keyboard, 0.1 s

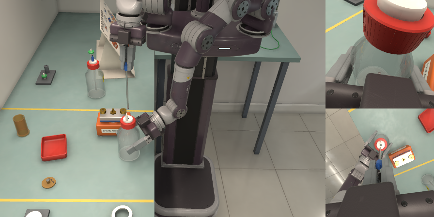R -88 507 829, -5 98 -17, -97 -1 24, 10. L -104 817 815, -82 38 -43, -47 0 88, 84. Base. Camera 888, 2 63 78, 100 -4 0

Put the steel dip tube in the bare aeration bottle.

R> f7 w1 x10 L> x10
